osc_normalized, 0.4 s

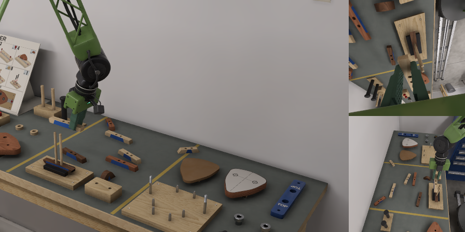R 671 85 166, -4 31 -95, -99 -11 1, 17. Base. Camera -346 -1028 883, 74 53 -41, 60 -80 4

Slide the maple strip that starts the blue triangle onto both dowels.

[-0.170, 0.021, -0.028, 0.000, 0.000, 0.000, 1.00, 0.000, 0.000, 0.000]
